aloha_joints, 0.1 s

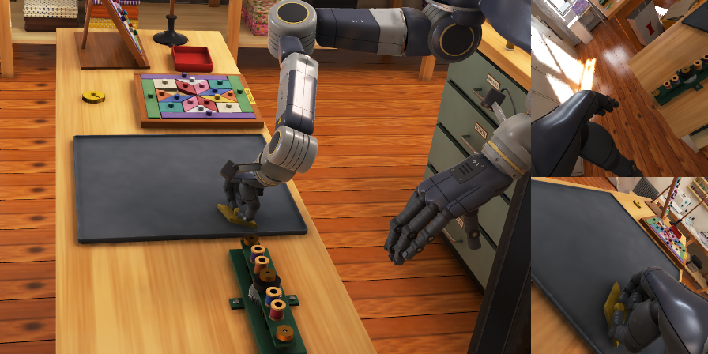R joints 8 83 -111 80 65 -103 148, 485 -111 11, 2 -6 -100, 30 -95 6, 3, tips 17 34 107, 18 59 108, 6 43 74, -10 40 66, -21 39 60. L joints -94 -66 142 127 79 -112 21, 335 348 251, 0 0 -100, -100 0 0, 96, tips 15 12 123, 21 -106 124, 4 -106 125, -13 -107 122, -28 -104 102. Torso joints 550. Base. Camera 812 1149 827, -25 -84 -49, -97 23 10
[-1.646, -1.158, 2.484, 2.210, 1.385, -1.954, 0.363, 1.00, 0.015, 0.012, 0.123, 0.021, -0.106, 0.124, 0.004, -0.106, 0.125, -0.013, -0.107, 0.122, -0.028, -0.104, 0.102, 0.143, 1.451, -1.932, 1.399, 1.132, -1.796, 2.591, 0.03, 0.017, 0.034, 0.107, 0.018, 0.059, 0.108, 0.006, 0.043, 0.074, -0.010, 0.040, 0.066, -0.021, 0.039, 0.060, 0.550, 0.000, 0.000, 0.000]

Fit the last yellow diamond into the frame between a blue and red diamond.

[-1.646, -1.158, 2.484, 2.210, 1.385, -1.954, 0.363, 1.00, 0.015, 0.012, 0.123, 0.021, -0.106, 0.124, 0.004, -0.106, 0.125, -0.013, -0.107, 0.122, -0.028, -0.104, 0.102, 0.142, 1.449, -1.933, 1.398, 1.132, -1.795, 2.591, 0.01, 0.018, 0.033, 0.105, 0.019, 0.056, 0.106, 0.006, 0.043, 0.071, -0.010, 0.040, 0.063, -0.020, 0.040, 0.058, 0.550, 0.000, 0.000, 0.000]
